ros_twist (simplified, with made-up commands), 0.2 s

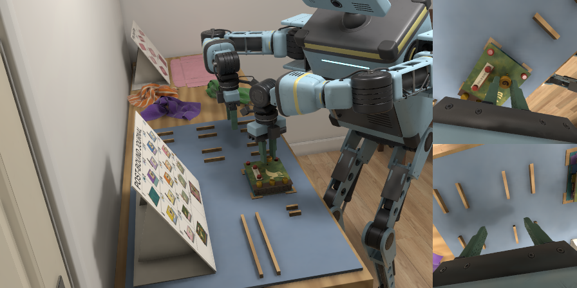R 391 -298 105, 0 0 -100, 57 82 0, 80. L 466 -70 72, 1 0 -100, -98 21 -1, 23. Base. Camera 1410 803 763, -58 -68 -44, -73 68 -9

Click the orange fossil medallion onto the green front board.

right_twist: {linear: {x: 0.000, y: 0.000, z: 0.000}, angular: {x: 0.00, y: 0.00, z: 0.00}}
right_gripper: {position: 0.080}
left_twist: {linear: {x: -0.004, y: -0.007, z: -0.008}, angular: {x: 0.00, y: 0.00, z: -0.04}}
left_gripper: {position: 0.014}
cmd_vel: {linear: {x: 0.000, y: 0.000}, angular: {z: 0.00}}
